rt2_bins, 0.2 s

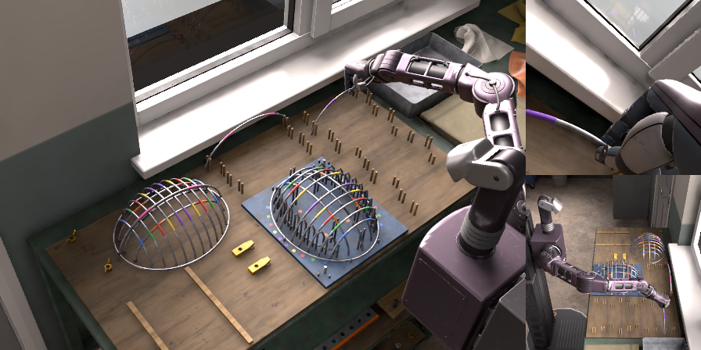R 674 -335 117, 18 -1 -98, 98 -12 18, 0, tips 13 31 104, 14 44 106, 6 37 57, -8 34 51, -18 33 46. Base. Camera -252 757 1269, 52 -45 -73, -63 -78 3

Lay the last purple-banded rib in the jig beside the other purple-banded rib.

0 127 129 135 128 128 128 255 128 128 128 128 128 128 128 128 127 128 129 127 128 129 128 128 128 128
